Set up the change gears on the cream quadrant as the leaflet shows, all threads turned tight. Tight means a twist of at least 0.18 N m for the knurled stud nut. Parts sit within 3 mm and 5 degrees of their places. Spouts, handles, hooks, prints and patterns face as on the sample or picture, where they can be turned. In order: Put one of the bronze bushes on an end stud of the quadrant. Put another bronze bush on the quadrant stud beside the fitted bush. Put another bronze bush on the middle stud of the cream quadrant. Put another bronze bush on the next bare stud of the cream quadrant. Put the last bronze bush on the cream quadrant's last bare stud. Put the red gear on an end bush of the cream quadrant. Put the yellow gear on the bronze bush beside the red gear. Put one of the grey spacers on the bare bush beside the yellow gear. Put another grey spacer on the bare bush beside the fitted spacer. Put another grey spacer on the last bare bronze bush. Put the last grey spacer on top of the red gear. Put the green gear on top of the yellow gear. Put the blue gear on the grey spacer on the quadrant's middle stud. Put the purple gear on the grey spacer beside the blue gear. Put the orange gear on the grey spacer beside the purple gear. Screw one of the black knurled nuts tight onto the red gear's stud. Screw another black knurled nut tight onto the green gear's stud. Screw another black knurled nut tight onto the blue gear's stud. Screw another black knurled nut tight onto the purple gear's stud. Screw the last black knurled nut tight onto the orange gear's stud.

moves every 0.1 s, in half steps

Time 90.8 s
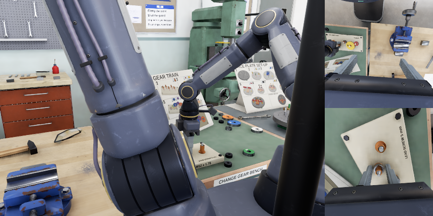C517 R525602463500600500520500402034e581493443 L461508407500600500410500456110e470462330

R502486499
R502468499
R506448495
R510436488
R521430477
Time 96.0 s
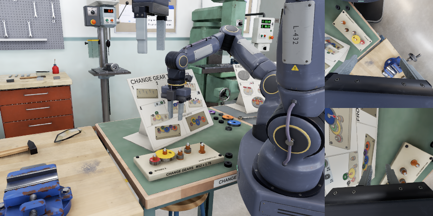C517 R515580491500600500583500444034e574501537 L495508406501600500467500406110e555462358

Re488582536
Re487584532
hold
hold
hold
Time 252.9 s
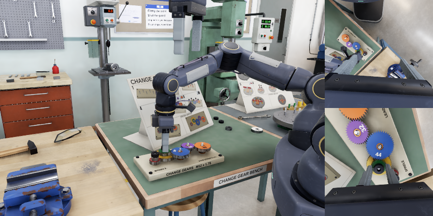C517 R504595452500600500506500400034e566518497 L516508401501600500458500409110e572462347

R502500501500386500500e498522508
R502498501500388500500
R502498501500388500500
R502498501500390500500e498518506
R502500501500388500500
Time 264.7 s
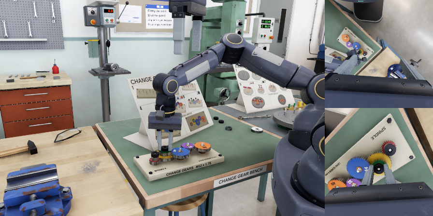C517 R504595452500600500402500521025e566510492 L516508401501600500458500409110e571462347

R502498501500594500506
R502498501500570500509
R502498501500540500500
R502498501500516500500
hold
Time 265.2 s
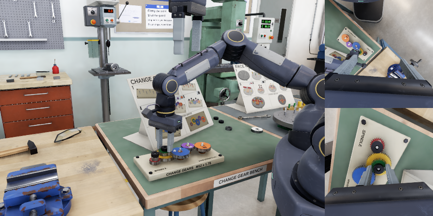C517 R504595452500600500420500560034e566507489 L516508401501600500458500409110e571462347

R502498501500494500500
R502498501500472500500
R504498501500446500500e499516512
R504500499500420500500
R502500499500400500500
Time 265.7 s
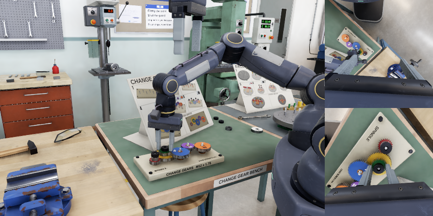C517 R504595452500600500402500520034e566509491 L516508401501600500458500409110e571463347

R502498501500392500500e496522513
R502498501500390500500
R502500501500390500500
R502500499500390500500e497524512
R502498499500392500500
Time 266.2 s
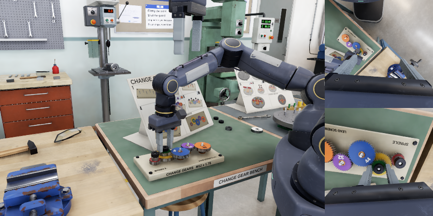C517 R504596451500600500430500428034e566514494 L516508401501600500458500409110e571463347

R502498501500390500500
R502498501500390500500e499520510
R502500499500390500500
R502500501500390500500
R502498501500392500500e498520508
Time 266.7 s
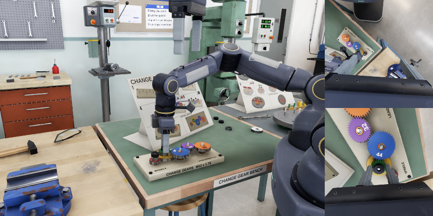C517 R504595452500600500523500403034e565518497 L516508401501600500458500409110e571463347

R502498501500390500500
R502500501500392500500
R502498501500390500500e498516506
R504498501500390500500
R502498501500388500500e498518506
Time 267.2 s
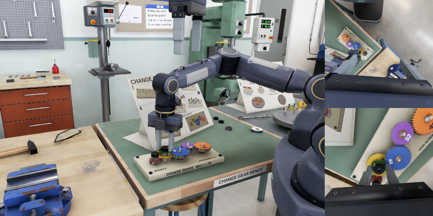C517 R504595452500600500594500466034e565523499 L516508401501600500458500409110e571463347

R502500499500392500500
R502500499500392500500e497518503
R502498499500392500500
R502498501500390500500e499516504
R502498501500390500500
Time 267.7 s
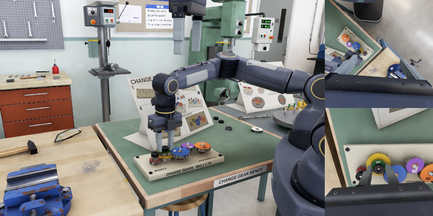C517 R504595452500600500580500560034e565526500 L516508401501600500458500409110e572462347

R502500501500388500500
R502498501500390500500e498516501
R502498499500392500500
R502498499498392499466
R502498501500408500500
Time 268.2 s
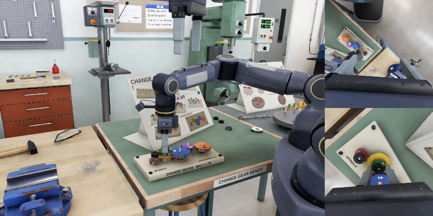C517 R504595452500600500496500600034e565529500 L516508401501600500458500409110e571463347

R502500501500426500500e499510502
R502500501500458500500
R502498501
R502498501500498500500
hold
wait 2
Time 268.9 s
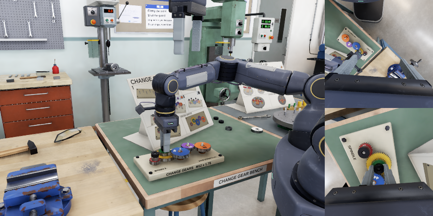C517 R504595452500600500470500595024e565530501 L516508401501600500458500409110e572462347

R502498501500528500500
R502498501499556502500
R502498501499582502500e500498500
R502498501500598500500
R502498501500608500500
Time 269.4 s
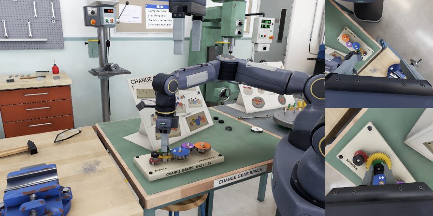C517 R504595452500600500524500597024e565529500 L516508401501600500458500409110e571463347

R502498501500610500500e501492498
R502498501500612500500
R502498501500610500500e499490496
R502498501502608501500
R502498501502612501500e499492496
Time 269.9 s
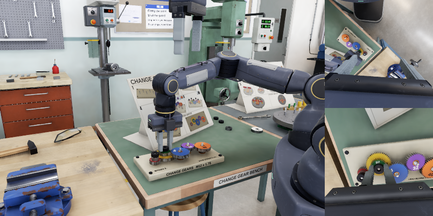C517 R504595452500600500594500533024e565525500 L516508401501600500458500409110e571463347

R502498501500610500500
R502498501500610500500
R502498501500610500500e500488494
R502498501500612500500
R502498501500610500500e498490493
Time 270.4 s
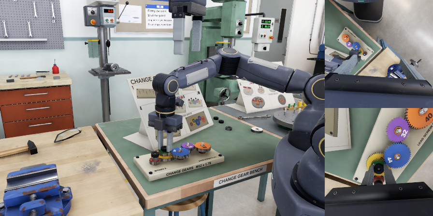C517 R504596452500600500579500438024e565522499 L516508401501600500458500409110e571463347

R502498501500608500500
R502498501500610500500e500488494
R502498501500608500500
R502498501500608500500e498486491
R502498501500612500500
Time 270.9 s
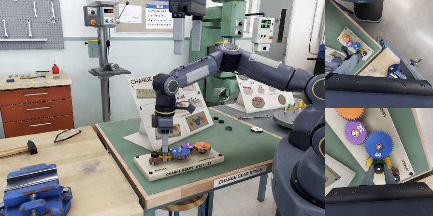C517 R504596452500600500502500400024e565518497 L516508401501600500458500409110e571463347

R502498501500612500500e499484489
R502498501500610500500
R502498501500608500500e499486489
R502498501500610500500
R502498501500610500500e499484487
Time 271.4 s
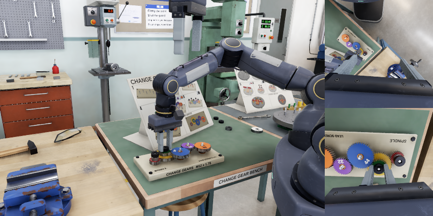C517 R504596452500600500412500453024e566513494 L516508401501600500458500409110e571462347

R502498501500610500500
R502498501500610500500e499486487
R502498501500608500510
R502498501500592500506
R502498501500572500509
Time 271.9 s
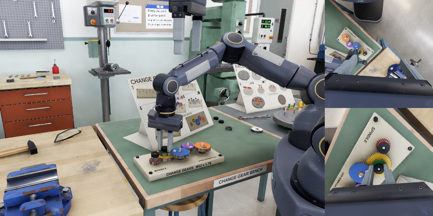C517 R504596452500600500407500538024e566508491 L516508401501600500458500409110e571463347

R502498501500540500500e497498495
hold
R504500501500502500500
R504498501500496500500
R502498501500474500500
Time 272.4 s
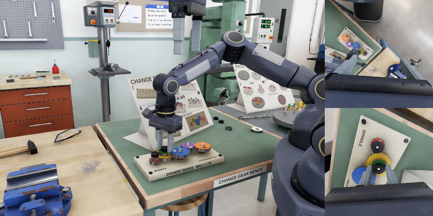C517 R504596452500600500419500559033e566508490 L516508401501600500458500409110e571462347

R502498501500446500500
R502500499500418500500e497520512
R502500499500400500500
R502500501500392500500
R502498501500390500500e498522514
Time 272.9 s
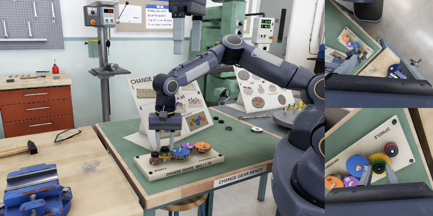C517 R504596452500600500401500490033e566511493 L516508401501600500458500409110e571463347

R502498501500390500500
R502498501500390500500e497524512
R502498499500392500500
R502500501500392500500
R502500501500388500500e497522510
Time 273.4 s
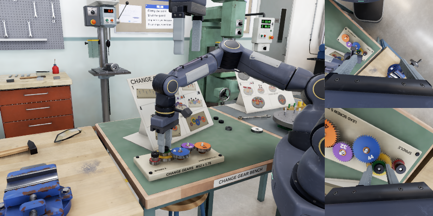C517 R504596452500600500454500411033e566516496 L516508401501600500458500409110e571463347

R502498499500390500500
R502498499500390500500
R502498501500390500500e498520508
R502500501500388500500
R502500501500392500500
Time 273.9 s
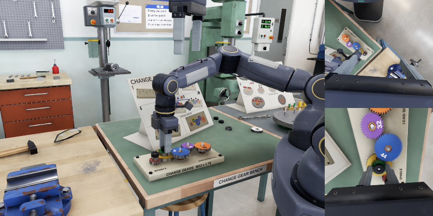C517 R504596452500600500550500413033e565521498 L516508401501600500458500409110e571463347

R502498499500390500500e498518506
R502498501500388500500
R504500501500390500500
R502498501500390500500e499516504
R502498499500390500500
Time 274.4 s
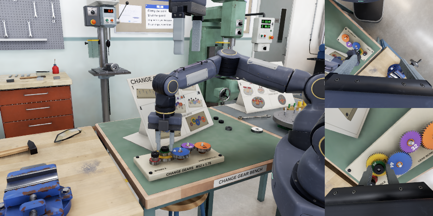C517 R504596452500600500600500494033e565525499 L516508401501600500458500409110e572462347

R502498501500388500500
R502498501500390500500e499516504
R502500499500392500500
R502500499500390500500
R502498499500388500500e499512502
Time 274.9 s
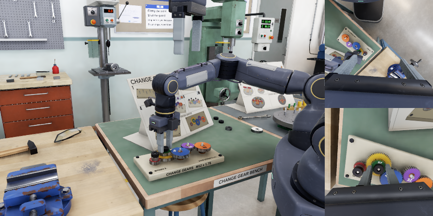C517 R504596452500600500558500581033e565528500 L516508401501600500458500409110e571462347

R502498501498392499500
R502500501498392499467
R502498501500408500500e499510502
R502498499500426500500
R502498501500458500500
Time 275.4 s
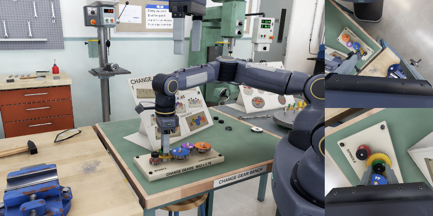C517 R504596452501600500476500597026e564530500 L516508401501600500458500409110e571462347

hold
hold
hold
hold
hold
R502500501499530502500
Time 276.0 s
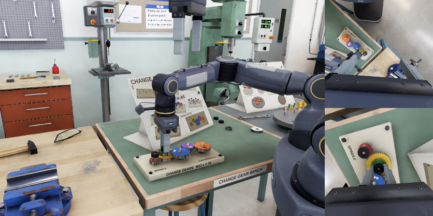C517 R504596452501600500472500596025e564530500 L516508401501600500458500409110e571462347

R502500501499562502500e500498500
R502500501500588500500
R502500501500606500500e501492498
R502500501500612500500e499496498
R502500501502616501500
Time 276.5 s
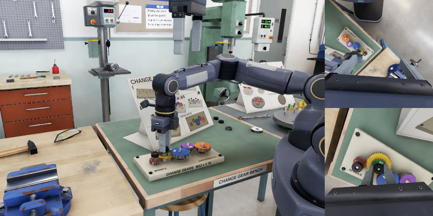C517 R504596452500600500556500583025e565529500 L516508401501600500458500409110e571462347

R502498501502614501500e499490496
R502498501500612500500
R502498501500598500500
R502498501500580500500e499492496
R502498501502546501500
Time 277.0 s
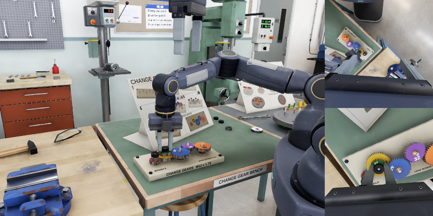C517 R504596452500600500599500511025e565525500 L516508401501600500458500409110e571462347

R502498501502516501500
hold
R502498501500500500500
R502498501500504500500
R502498501500526500500
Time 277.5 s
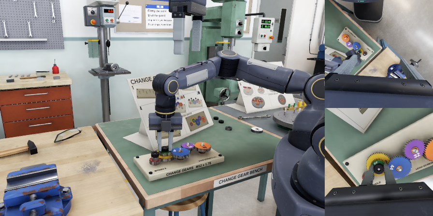C517 R504596452500600500600500505025e565525499 L516508401501600500458500409110e571463347

R502498501500554500500e499498498
R502498501500582500500
R502498501500600500500e499492496
R502498501500612500500
R502498501500614500500
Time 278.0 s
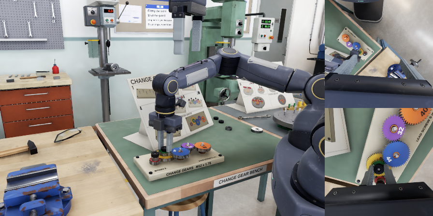C517 R504596452500600500572500431025e565523499 L516508401501600500458500409110e571463347

R502498501500612500500e500488494
R502498501500610500500
R502498501500594500500
R502498501502576501500e499494496
R502498501502542501500
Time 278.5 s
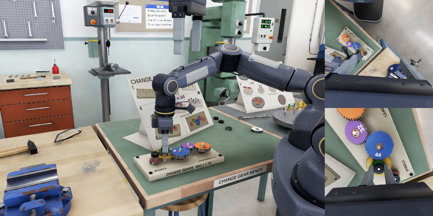C517 R504596452500600500499500400025e565519497 L516508401501600500458500409110e571463347

hold
hold
hold
R502498501499502502510
R502498501500502500509
R502498501500502500500
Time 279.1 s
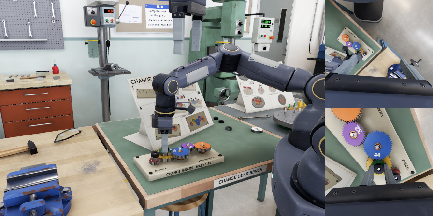C517 R504596452500600500497500400025e565519497 L516508401501600500458500409110e571463347

hold
hold
hold
R505490504
R510476509500496500500
R521470527500490500507
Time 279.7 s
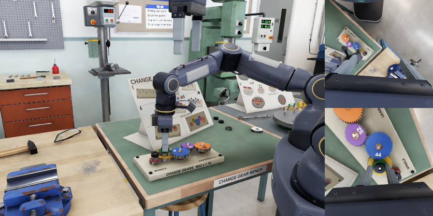C517 R504594452500600500497500400034e566518498 L516508401501600500458500409110e571463347

R541476553500486500500
R556488579500484500500
R564498589500484500500e568488574
R565502592500484500500e573490571
R566504590500482500500e573492563
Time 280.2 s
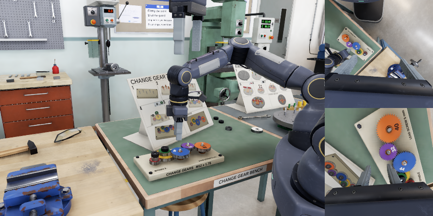C517 R518591471500600500511500401041e581513513 L516508402501600500458500409110e571463347

R565504592500482500500e577490558
R566504590499484498500e579492552
R566504590499484498500e581490544
R566504590500484500500e583492538
R564502589500484500500e582494534
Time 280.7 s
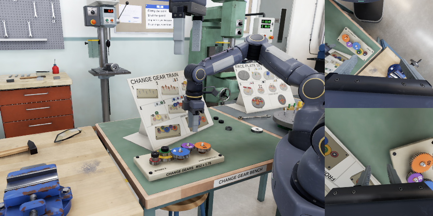C517 R535593496500600500526500403041e603510527 L516508402501600500458500409110e571463347

R565502592500484500500e580494527
R564504589500482500500e579496523
R564504589502482501500e576498518
R566504590502484501500e575500513
R566504590500484500500e570502510
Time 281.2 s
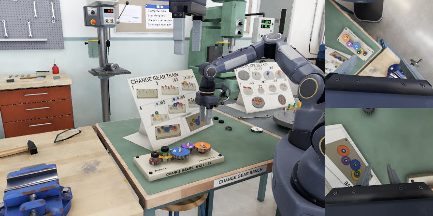C517 R551594520499600500541500409041e624509532 L516508402501600500458500409110e571462347

R565504592501484498500e569502507
R566504590501482498500e563504504
R564504589500482500500e560508503
R564504589500484500500e556508502
R562504587502484501500e548510501
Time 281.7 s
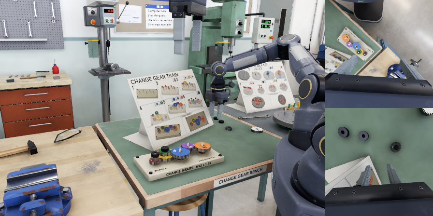C517 R566595541500600499553499415041e641510533 L516508402501600500458500409110e571462348

R559506584502484501500e539514501
R548510566500482500500e529518502
R535514545500482500500e517520505
R520512525502486501500
R508506509
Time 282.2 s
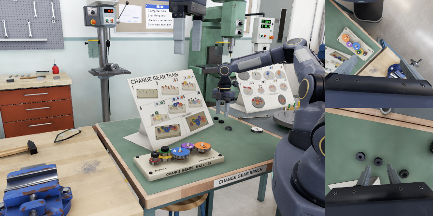C517 R579598560500600499566500425041e649514534 L516508402501600500458500409110e571462348

hold
hold
hold
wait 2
R499496496
hold
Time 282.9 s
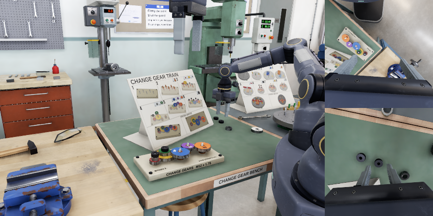C517 R579599560500600500566500425041e649514534 L516508402501600500458500409110e571462348

hold
hold
R501512498
R501524498
R501534498
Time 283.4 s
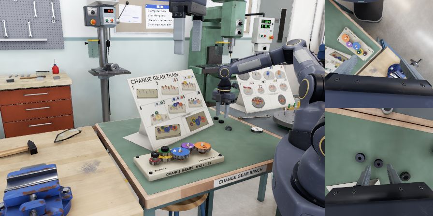C517 R579600559500600500566500425041e648515535 L516508402501600500458500409110e571462348

R501534498500500500488
R501530498
R501522498
R502512499
hold
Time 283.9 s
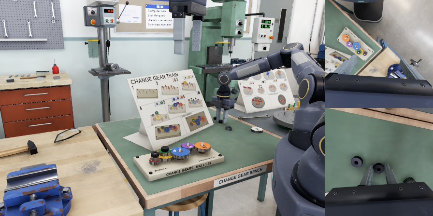C517 R579608560500600500566500425029e647519536 L516508402501600500458500409110e571462348

hold
R501496498500500500471
hold
hold
hold
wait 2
